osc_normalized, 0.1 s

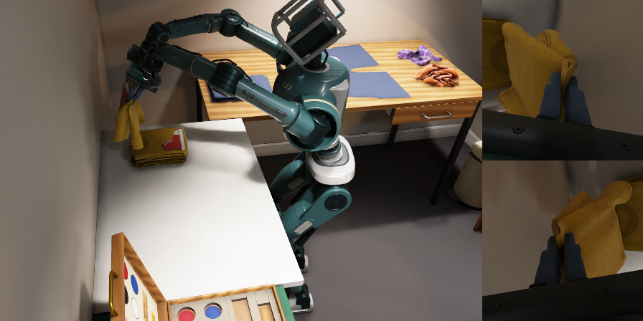R 682 -89 296, 55 11 -83, -81 -15 -56, 7. L 655 51 293, 54 11 -84, 83 14 55, 7. Base. Camera 281 1371 1100, -1 -78 -63, -100 -2 4

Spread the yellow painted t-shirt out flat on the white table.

[0.033, 0.003, -0.007, 0.004, -0.015, 0.012, 0.90, 0.026, 0.004, -0.005, 0.003, -0.017, 0.018, 0.92, 0.000, 0.000, 0.000]
